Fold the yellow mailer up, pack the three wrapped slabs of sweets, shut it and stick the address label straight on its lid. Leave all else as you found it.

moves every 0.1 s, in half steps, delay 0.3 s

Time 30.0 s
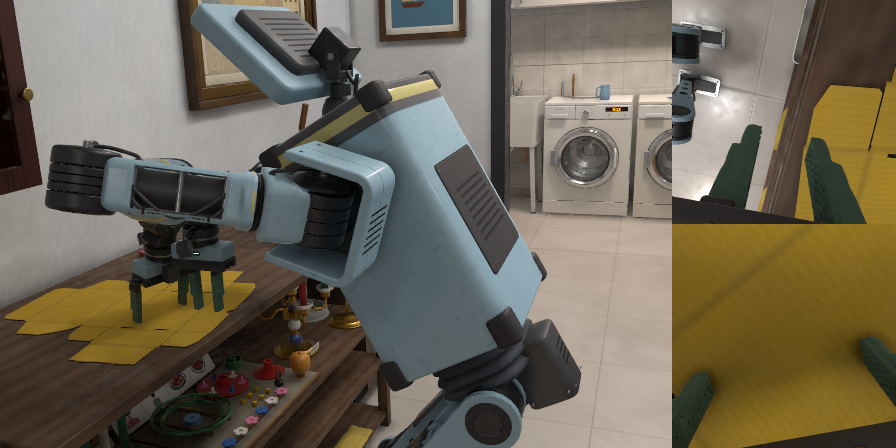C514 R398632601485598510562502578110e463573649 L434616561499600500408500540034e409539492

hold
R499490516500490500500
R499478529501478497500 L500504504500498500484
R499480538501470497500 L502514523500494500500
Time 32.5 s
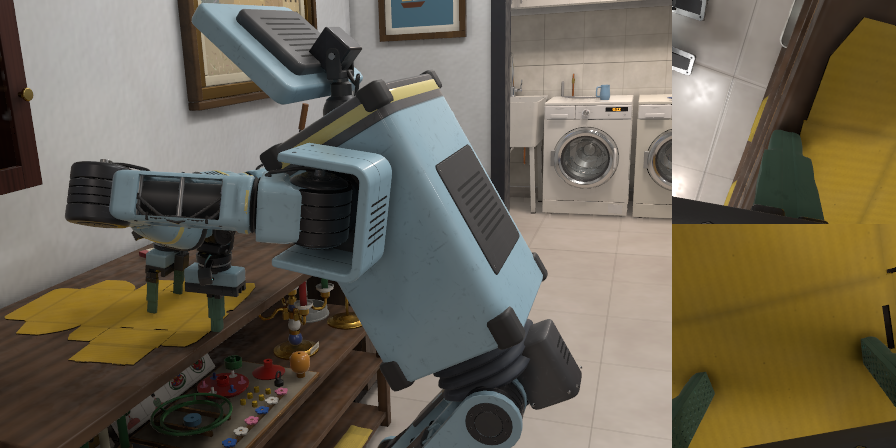C514 R397632617482598503526502597109e469572661 L433632577491600503404491527000e407549511

L482486504510500535500
R503534501 L480482505509500533500
L478480509514502529500
L474476510518504523500
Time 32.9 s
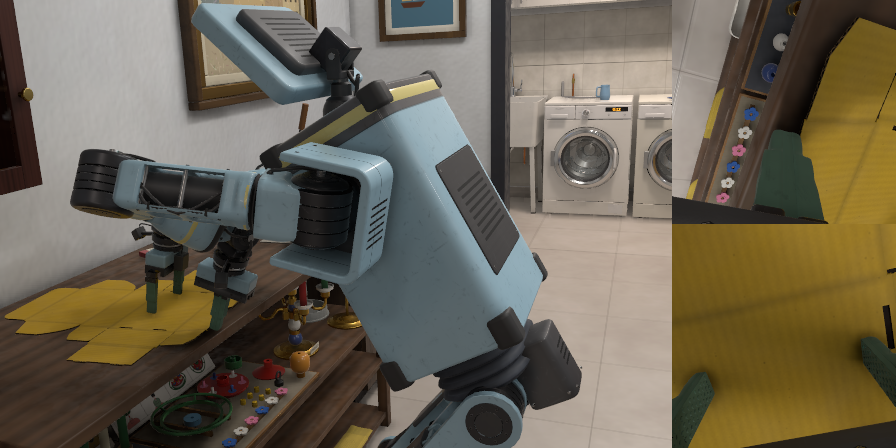C514 R397631617482598503526502597109e469572661 L432631577466594509410465525000e408546516

L468470513518506509500
R496504502500500500500 L498506501496500497500
hold
hold
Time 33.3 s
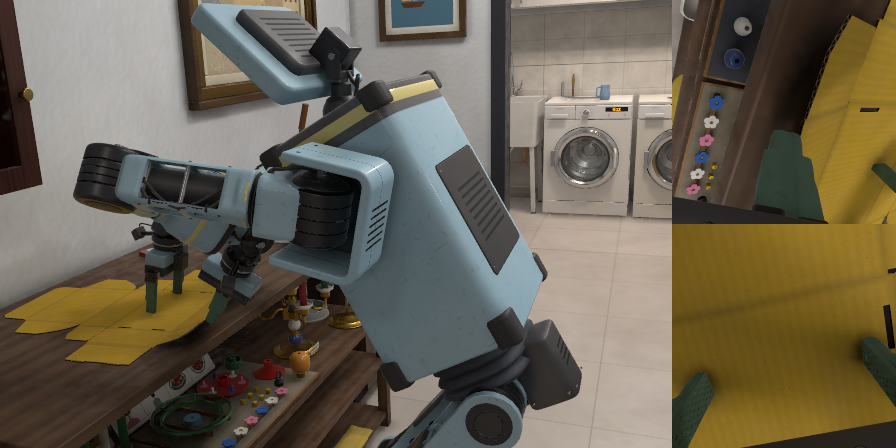C514 R397631617482598503527502596110e469572661 L429626578452585520418448523000e409543517

hold
hold
R500508500 L505502497496500487500
R500512500 L511506495490500474500
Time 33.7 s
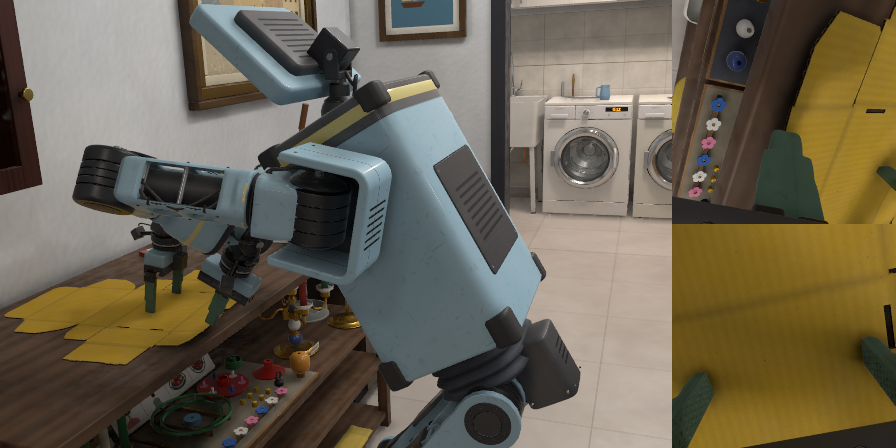C514 R396631617482598503527502596110e468572661 L430628578453587516417450524000e409544519

R500516500 L513506494489502468500
R500518500 L513506494489502468500e496496473
R502520499 L507506497489500468500e496496478
L502508499488500466500
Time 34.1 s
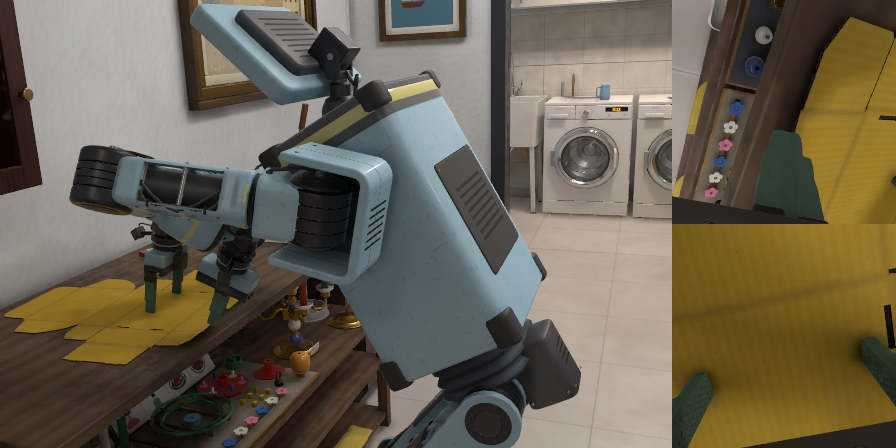C514 R396631617481598503527502596110e469572661 L432629577464592512411462526000e409544517

L498510501490500465500
L495510503492500469500
L493516503495500480500
L492520502
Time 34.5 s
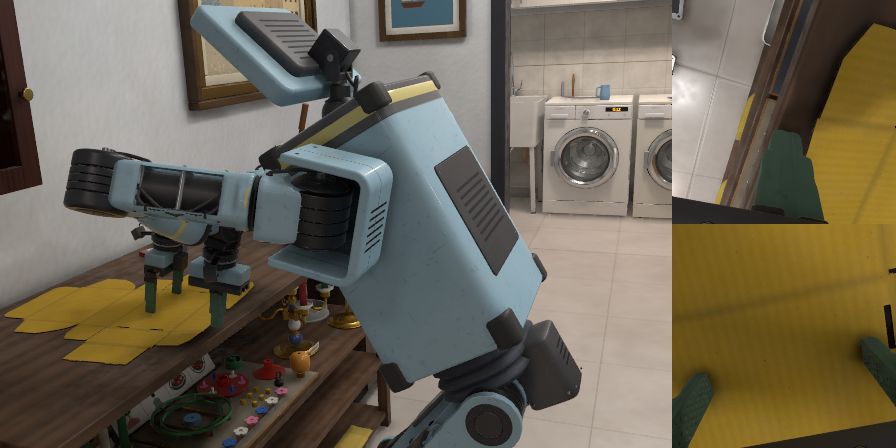C514 R396631617481598503527502596110e469572661 L434630576488599504405487529000e408544511

L496514500
hold
hold
hold
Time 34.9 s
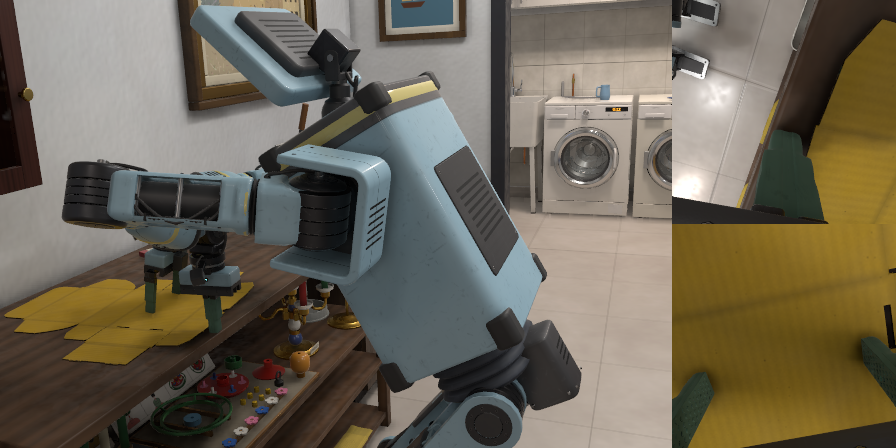C514 R396631617481598503527502596110e469572661 L433633576500600501404500529000e407548509

hold
hold
hold
R500522500 L490504503
R500524500 L483504506
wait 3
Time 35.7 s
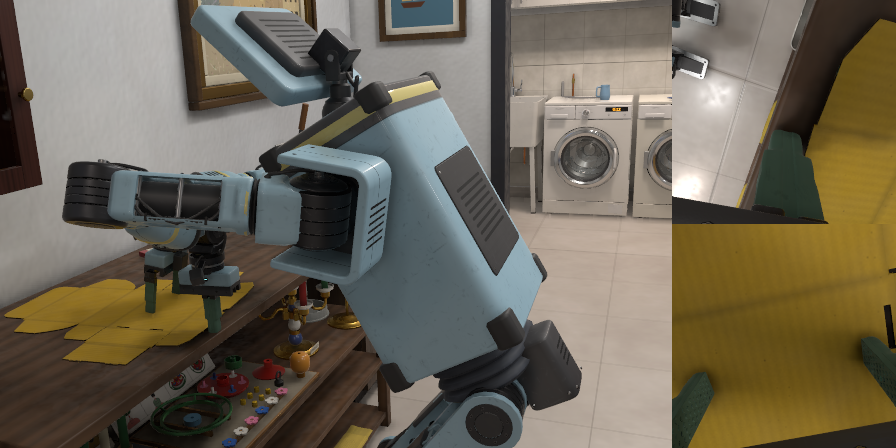C514 R396631617481598503527502596110e469572661 L432633576500600501404500529000e407549509

L492504502
L490504503
hold
L490502503
L490500503503500510500
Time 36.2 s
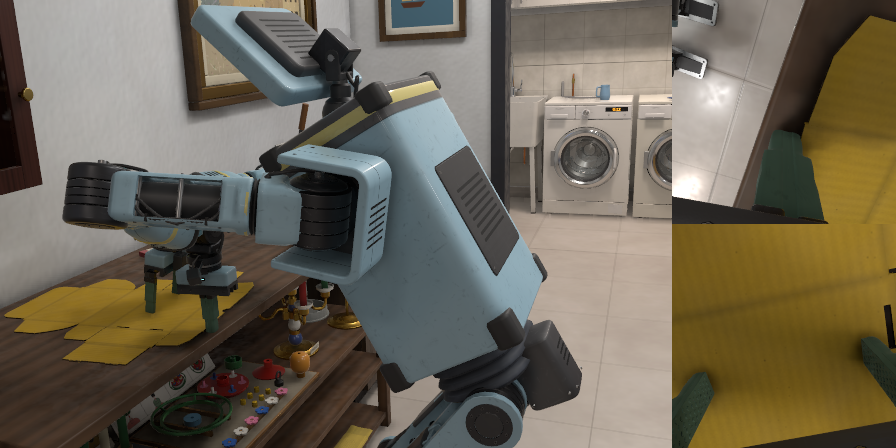C514 R396631617481598503527502596110e468572661 L431633577500600501404500529000e407549509

L490496503505500520500
L490494503509500529500
L490492503510500535500e506472522
R502524499 L490492503511500537500
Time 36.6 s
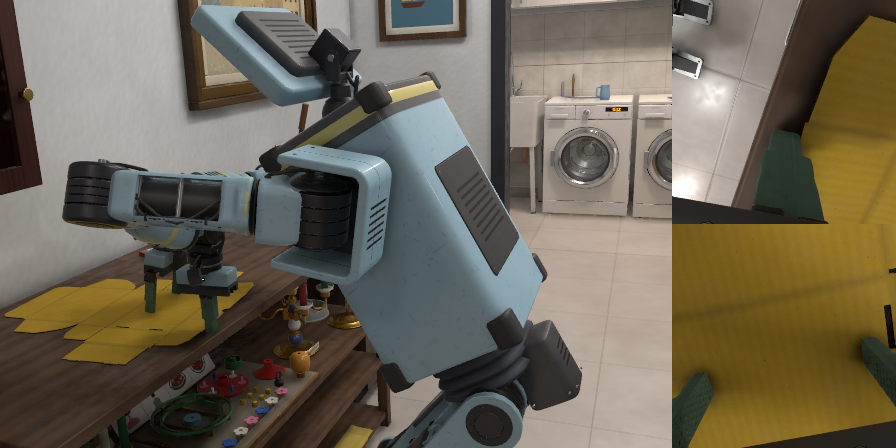C514 R396631617481598503527502596110e468572661 L430633577496600502404496529000e407548509

L488490503511500537500
L487488504510500535500
L485486505511500532500
L483482506513502527500
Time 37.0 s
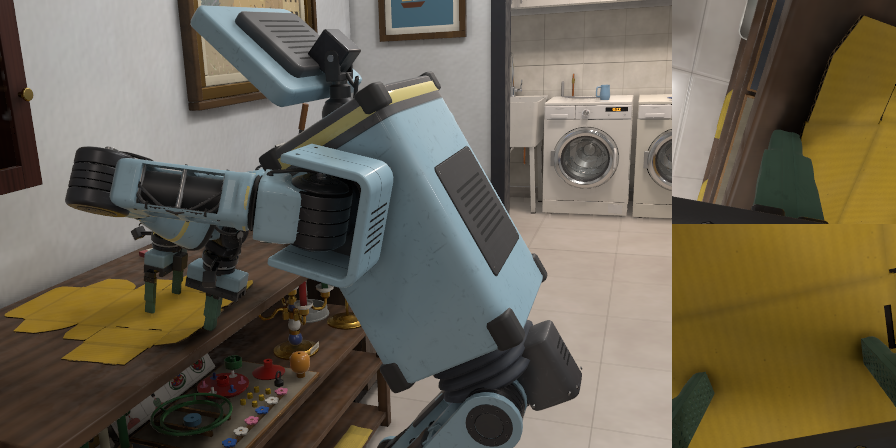C514 R396631617481598503527502596110e468572661 L430631577472596509409470528000e408544513

L479476508517506521500
L474470510517508507500
L469468510515508495500e498474445
Re503508496 L464468513514508487500e501474433
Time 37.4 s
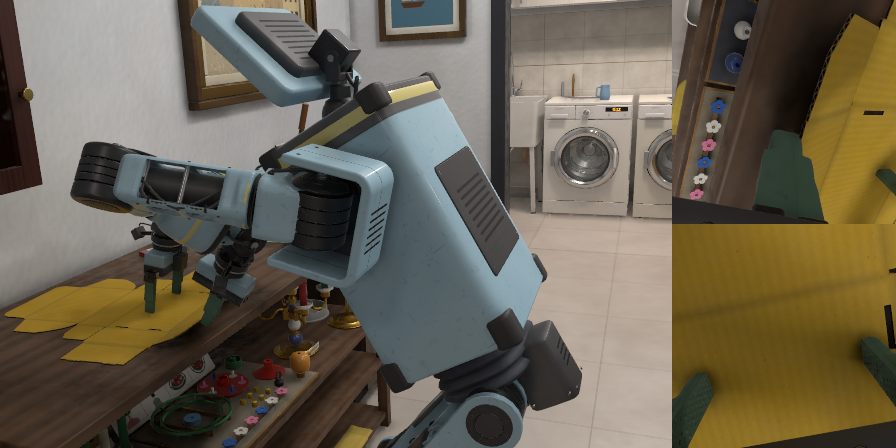C514 R396631617481598504527502596110e468572661 L428628577453586517417450526000e409543517

L462474514513508485500e501482433
L462482514514510482500
L456482515514508482500
L453492514513508476500
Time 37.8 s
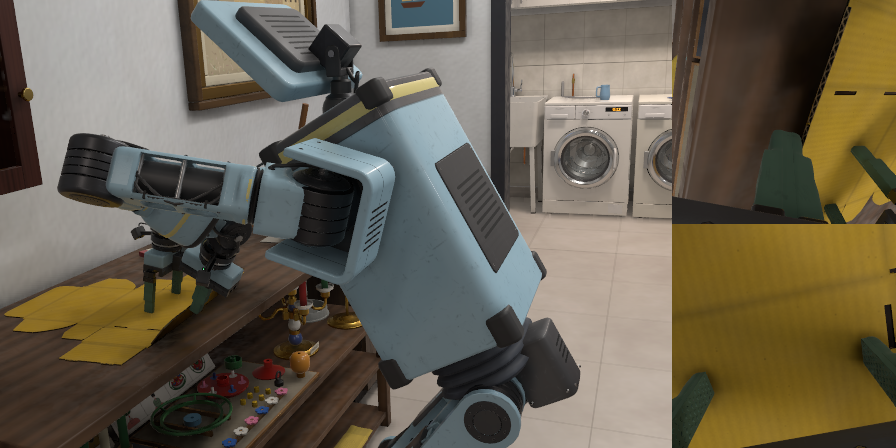C514 R396631617481598504527502596110e469571661 L423622579459586529416451526000e409539507

L450496515510508471500
L447504514503504470500
L447512514497500470500
L451524513493498472500
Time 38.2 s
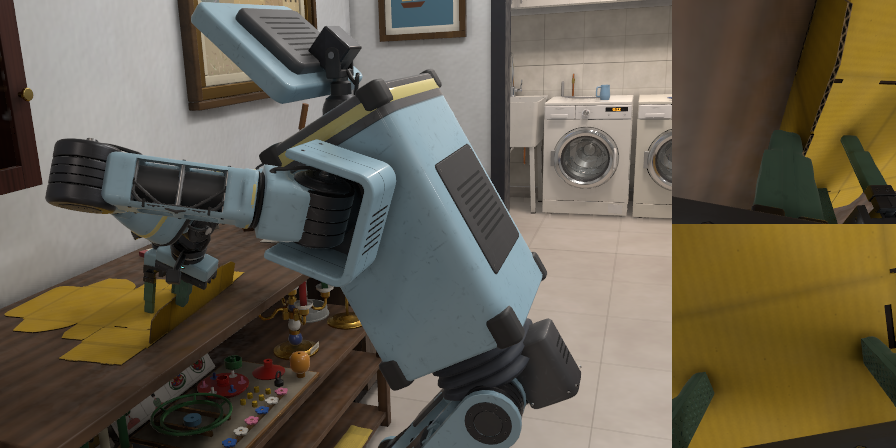C514 R396631617480598504527502596110e469572661 L415619582476588540411463528000e409538493

L457530512491498473500e492524526
L467536509491500476500e492530524
L475536508492500479500e493536521
L480540505495498485500e493534519
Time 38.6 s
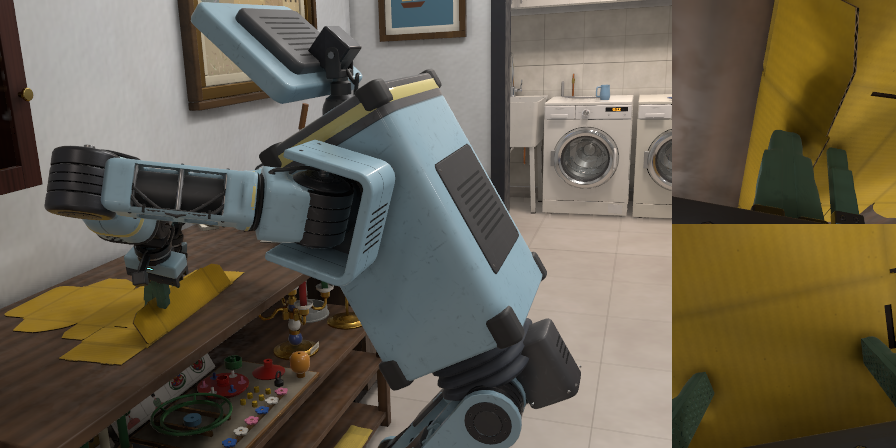C514 R396631617481598504527502596110e469572661 L405621585496592538406484529000e409541492

L484544503497498493500
L486542502
L487538502497500499500
hold
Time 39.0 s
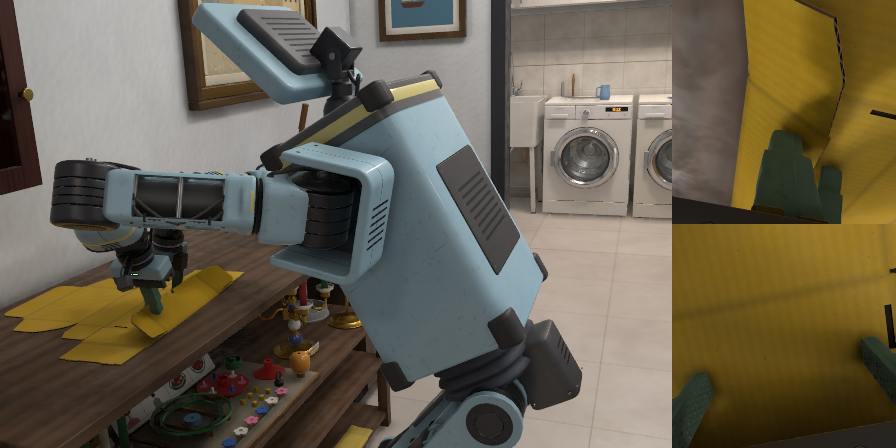C514 R396631617480598504527502596110e469572661 L402625586510593534405499530000e407546496

hold
hold
L499510498501498511500
L509488496503498521500
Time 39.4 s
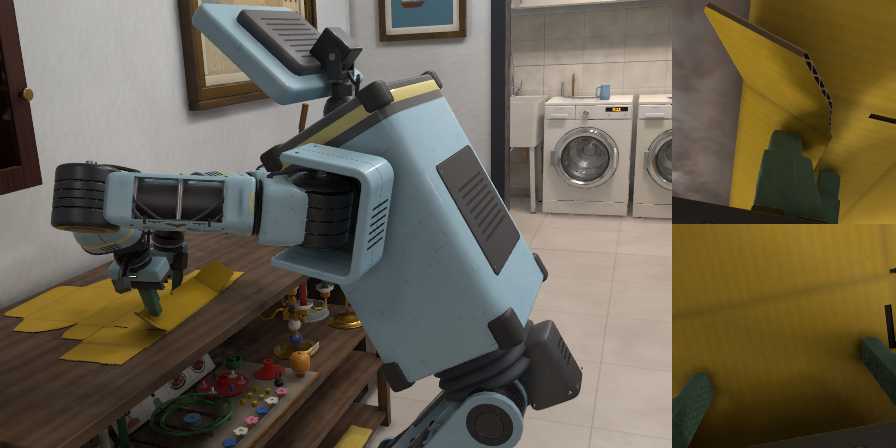C514 R396631617480598504527502596110e469572661 L401625586511594534405500530000e407547497

L524474491507500528500
L536468487510500531500
L544472485510500531500
L546474485508502525500
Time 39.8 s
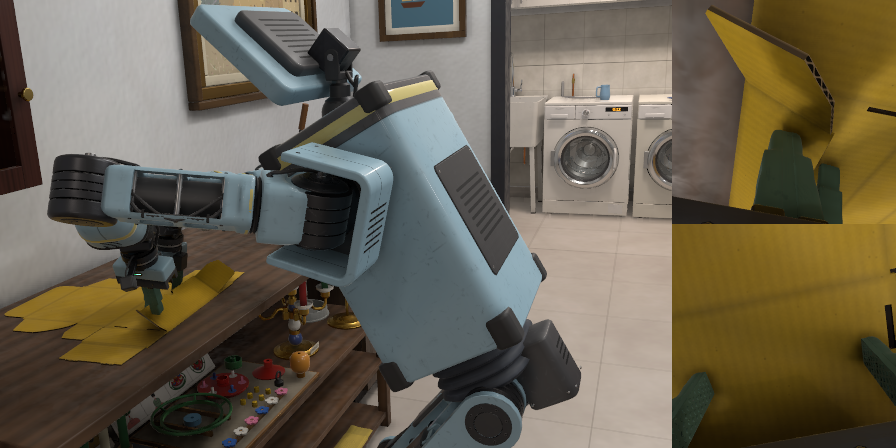C514 R396631617481598504527502596110e469572661 L403623586501593536405490529000e408544496

L541464483497510504500e508478476
L534450479487520482500e508490470
L522458476482542482500e503510470
L509476473483566497500e500516478
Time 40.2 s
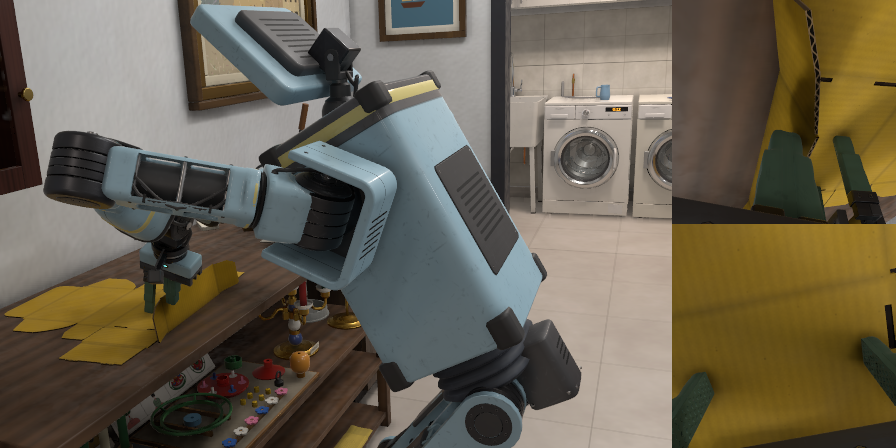C514 R396631617481598504527502596110e469572661 L413617582483589541409469529000e410536491

L500488473484578508500e500506491
L500494471485582510500
L507500472486582513500
L515506471488582517500
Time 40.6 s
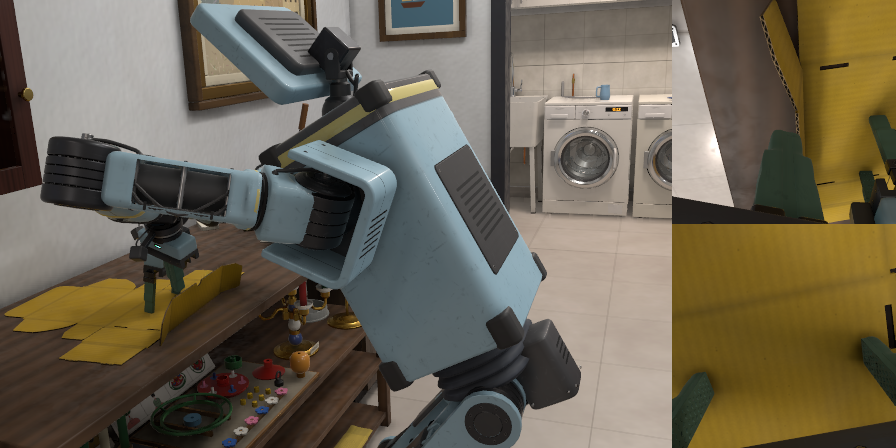C514 R396631617481598504527502596110e469572661 L416609576501595532425480563000e411536485

L522510472490582516500e500498504
L525516474490580516500e500492509
L525530479492572515500
L524546482493560512500
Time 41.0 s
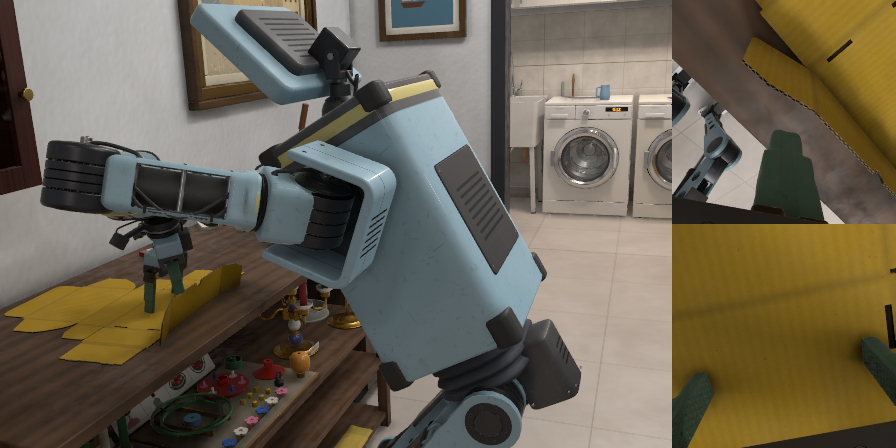C514 R396631617481598504527502596110e469572661 L419609570506598519477482596000e411537484

L515574486495538507500
L505598496
L500580500500502500500e489538519
L498534501
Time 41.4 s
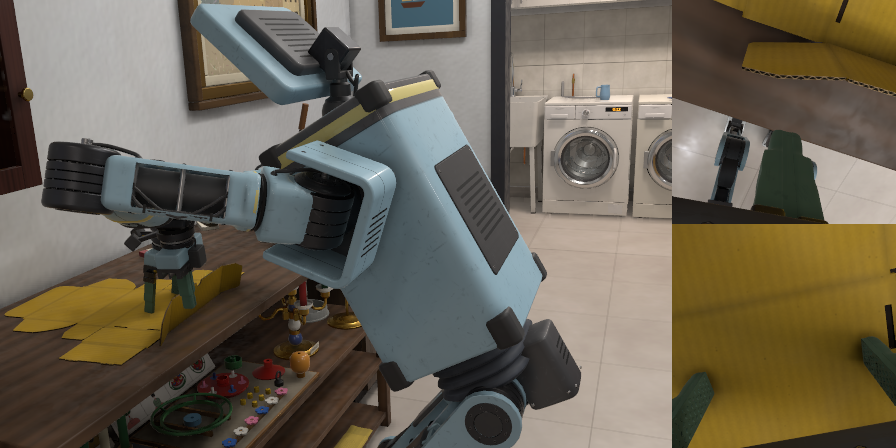C514 R396631617481598504527502596110e469572661 L424619565503599510529489595000e410540487

hold
hold
hold
hold
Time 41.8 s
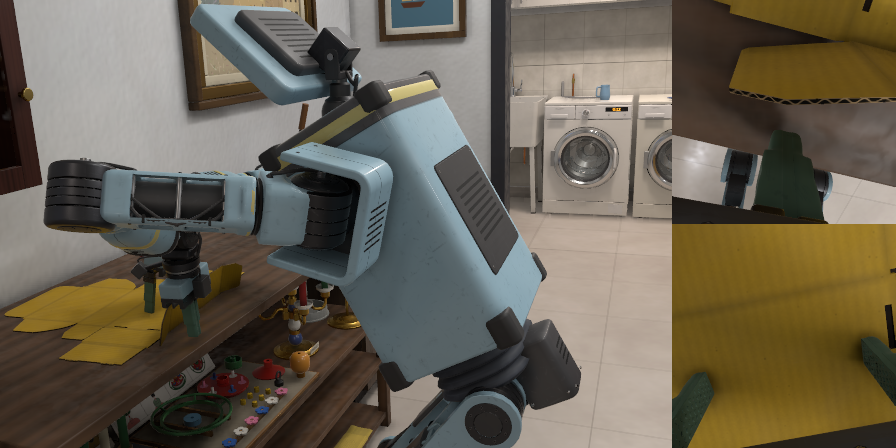C514 R396631617481598504527502596110e469572661 L425630565503599510530489595000e408545490

hold
L500500500
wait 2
L491482522504502505500
R504526500 L486464545511502510500
L484454554514502511500
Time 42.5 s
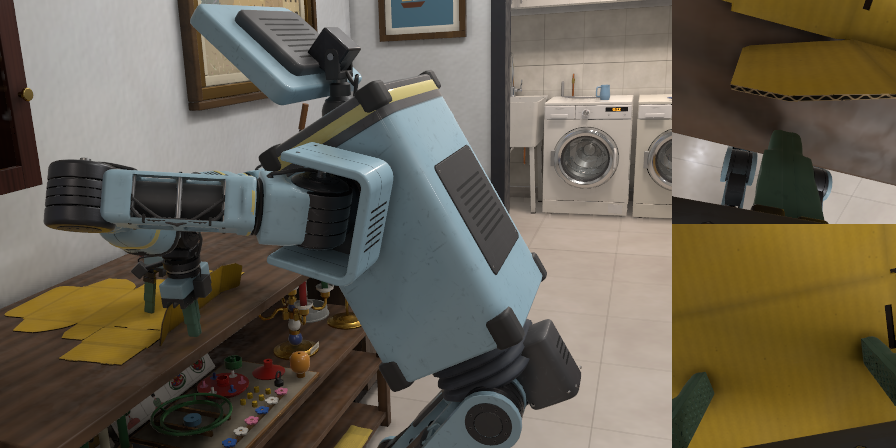C514 R396631617481598504527502596110e469572661 L425629565503599510529489595000e408545490

L480456552513502509500
L466464545519504507500
L453474536523504502500
L448484525522502494500e502510468
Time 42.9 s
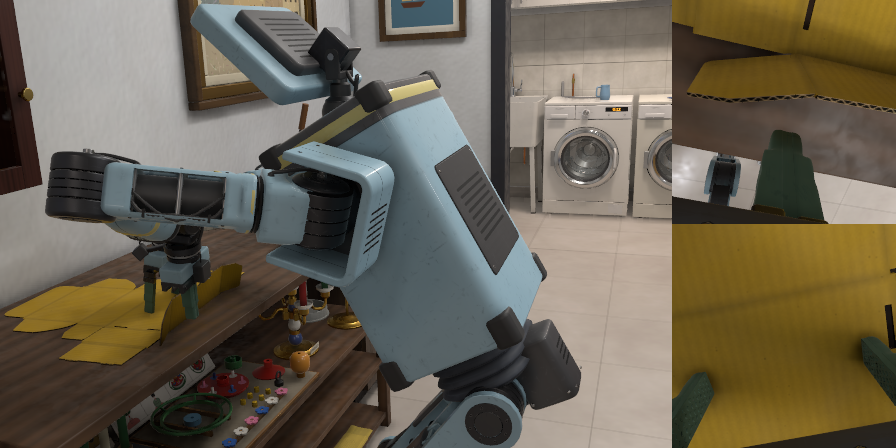C514 R396631617481598504527502596110e469572661 L422622574497598518532484593000e408542492

L445494520521502488500
L445504520521502488500
L446512517521502488500
L450522515514502491500
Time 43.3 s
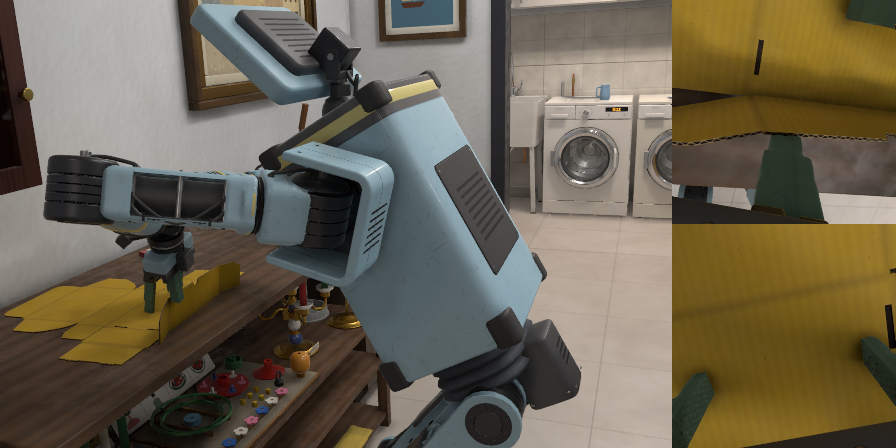C514 R396631617481598504527502596110e469572661 L413616580498594533534470589000e409542489

L453532514506500495500
L462538514
L471540509499500498500
L479536508
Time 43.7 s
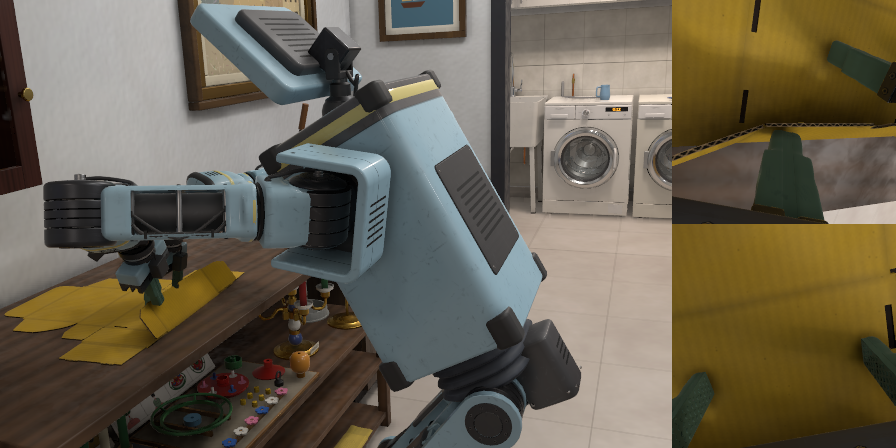C514 R396631617481598504527502596110e469572661 L403619584507590544532457584000e409550485

L481540507
L483544506
L485546505e498512510
L487540504
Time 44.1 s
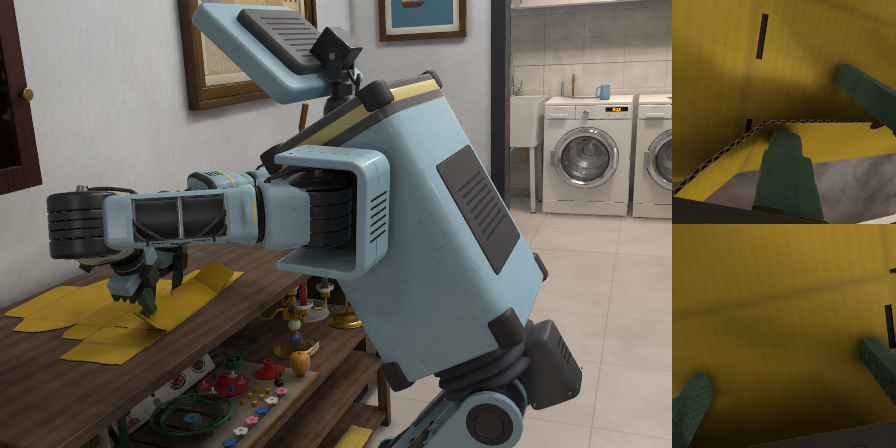C514 R396631617480598504527502596110e469572661 L399624585509589544531455584000e408555488

hold
hold
hold
L495514503
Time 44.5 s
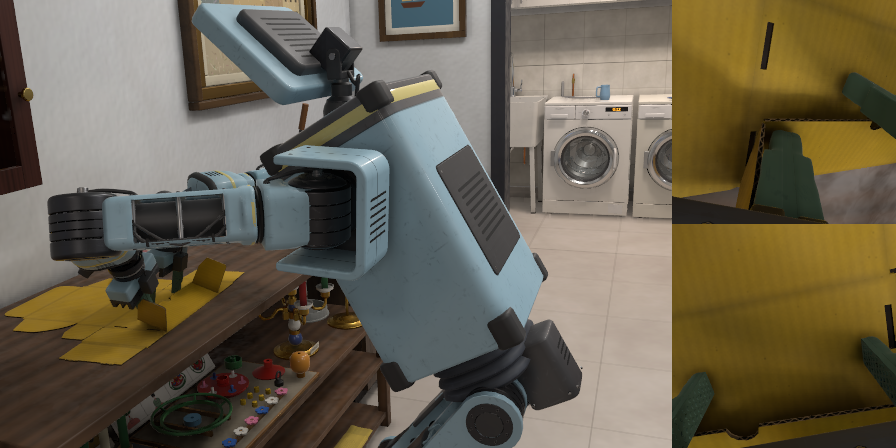C514 R396631617480598504527502596110e469572661 L398627585508589544531456584000e408556489

L500500500
L508484498501500502500
R504526500 L518468496
L529460491499500503500
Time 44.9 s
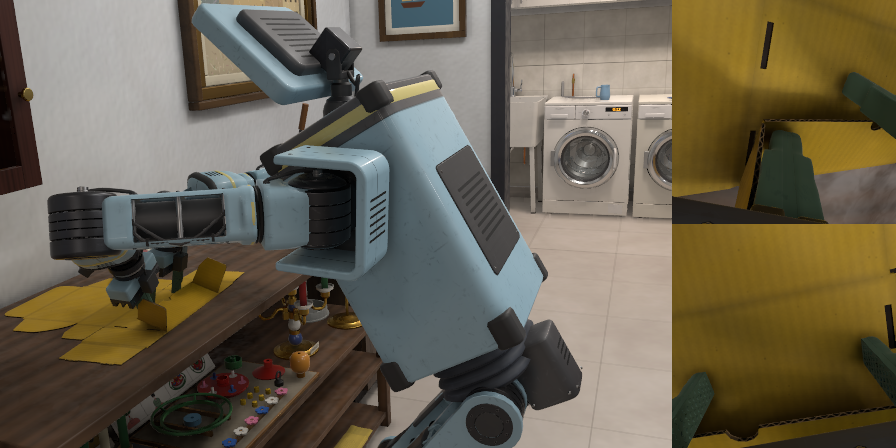C514 R396631617480598504527502596110e469572661 L398626585508590544531456584000e408555489

L539462488497500504500
L546474485490498507500e504458500
L552484484482498513500
L554496483478498515500
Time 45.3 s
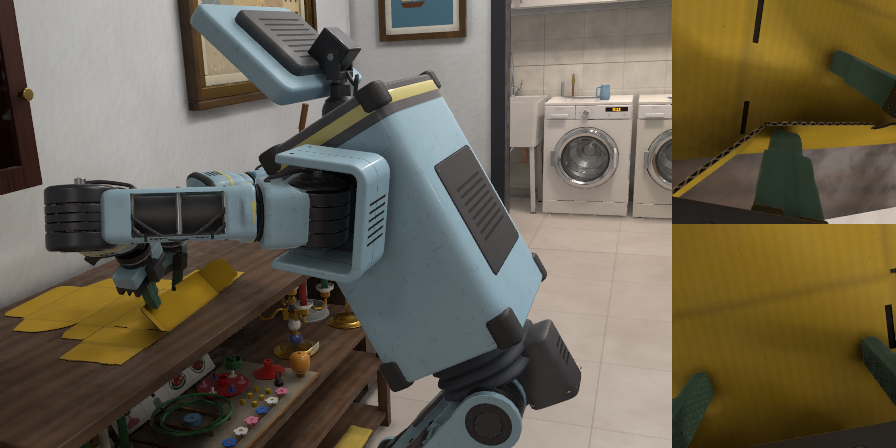C514 R396631617481598504527502596110e469572661 L404618583506590543532457584000e409550485

L553508481477498511500
L556524469474498501500
L553540454471498494500
L533556435475498490500e499510503
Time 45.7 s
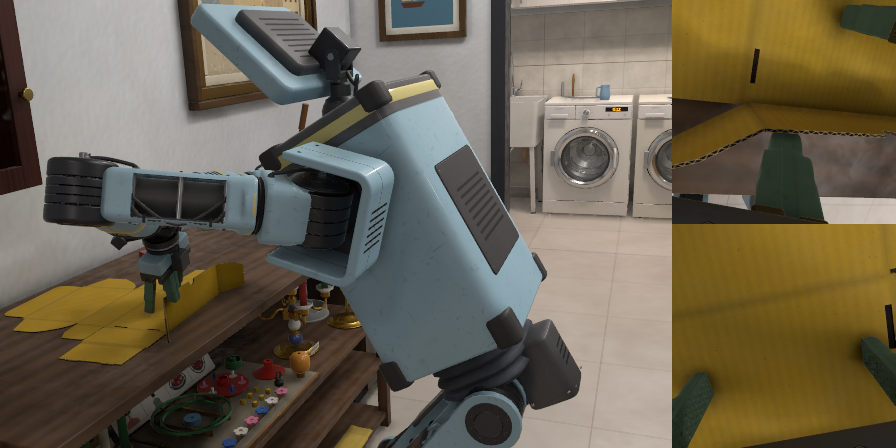C514 R396631617481598504527502596110e469572661 L414616580497595532534471589000e409543488

L512564428481500487500
L498542450489500492500
hold
hold
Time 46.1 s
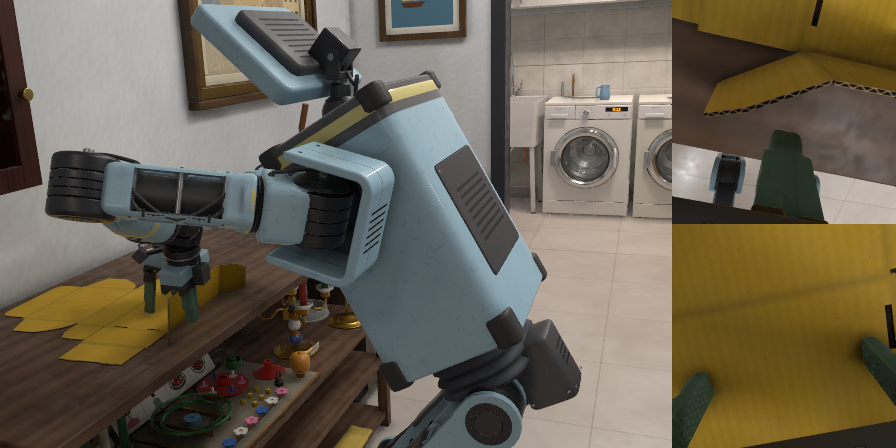C514 R396631617481598504527502596110e468572661 L423626569500599514532487594000e408542492

hold
L441502502500500500510
L389502505502500499506
L392502510509500496500
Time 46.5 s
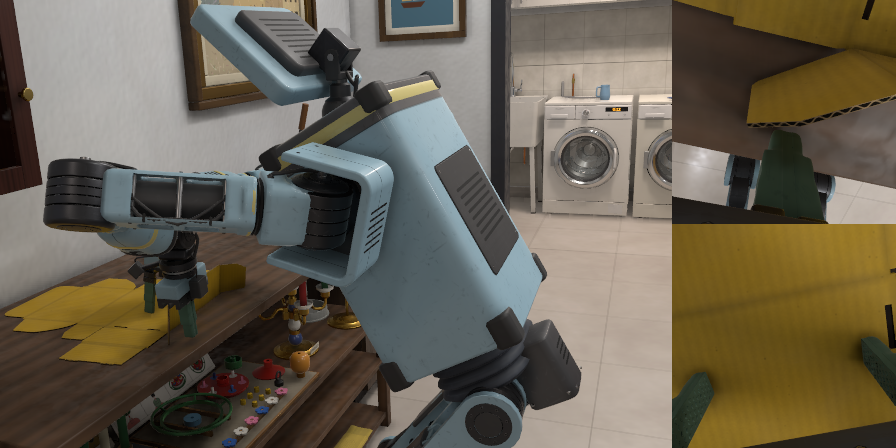C514 R396631617481598504527502596110e469572661 L423629564503599511532489594000e409544489

L425502519515500495500
L444502536520498495500e498516501
L455502550522498494500
L471500565522500494500
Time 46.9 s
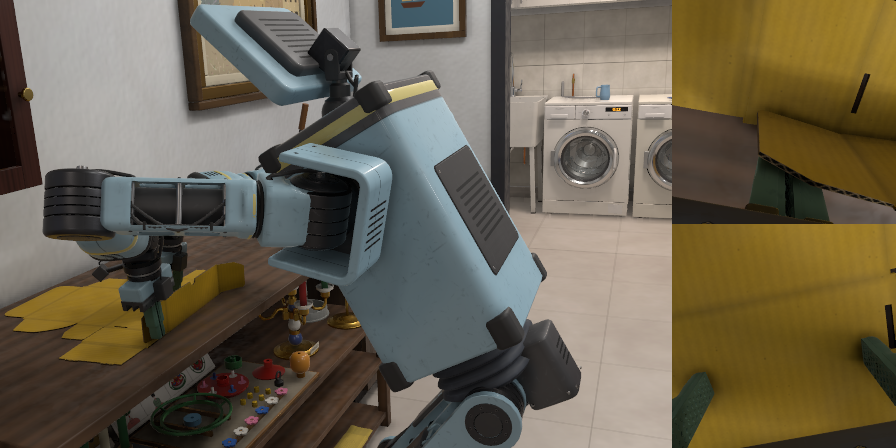C514 R396631617481598504527502596110e469572661 L405629566505599515531485594002e409547487

L490502567519500493500
L508502563512500497500
L521500552
L531500541
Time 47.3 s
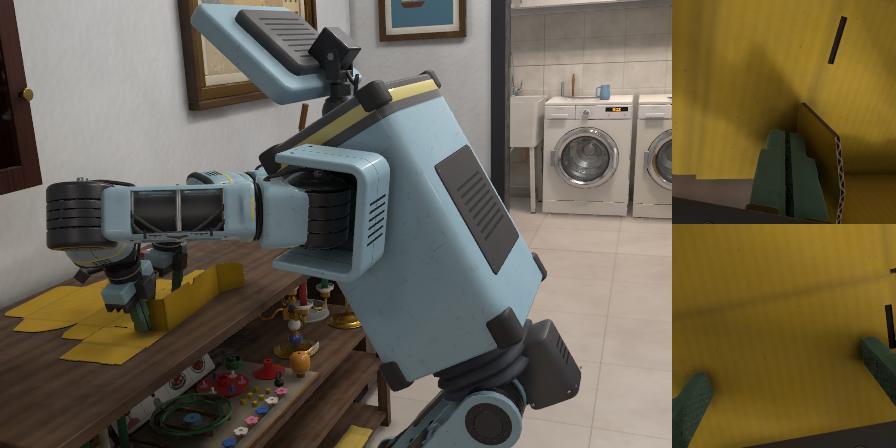C514 R396631617481598504527502596110e469572661 L398629577510595529530469590002e408552489

L534502530
L534502519
L527502509e500490509
L518502505
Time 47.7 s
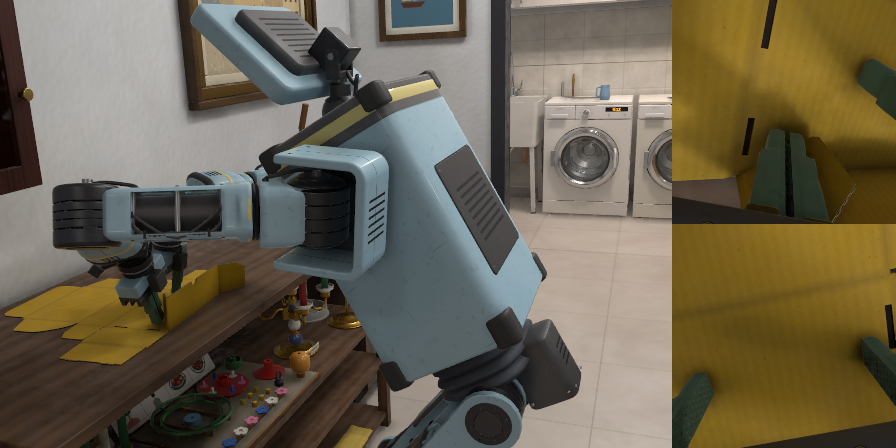C514 R396631617481598504527502596110e469572661 L403629587510594532530466589002e407554496

L501498502
L459474502
L417450502498500501524
L395448493490500503500
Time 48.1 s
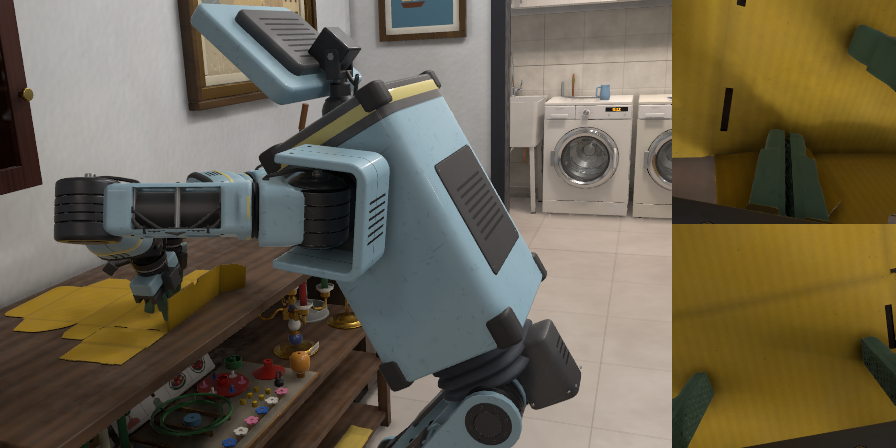C514 R396631617481598504527502596110e469572661 L408629589510594533530466589002e407552499

L389464482482500504540
L392486479478500506532e500490547
L397504481478500509540e501500557
L399516484476500509529e504512569
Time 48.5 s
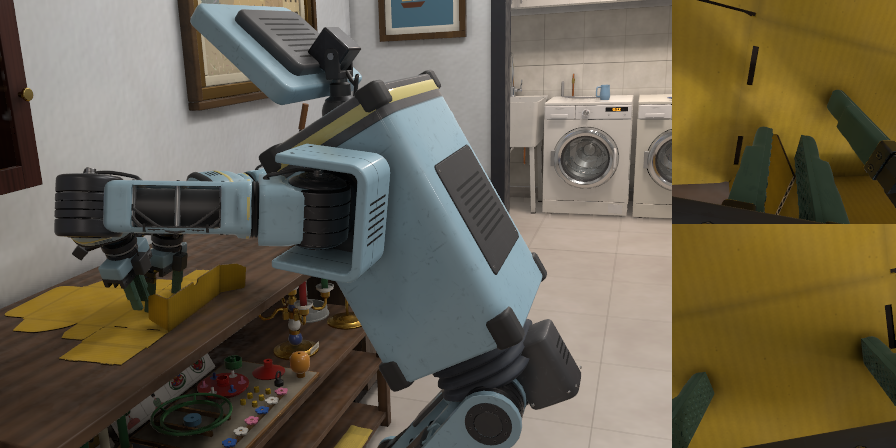C514 R396631617481598504527502596110e469572661 L391620588509596528530470591026e407550500

L407524487478500509518e508520576
L436544491483500506500
L464556495491500504500
L486558498
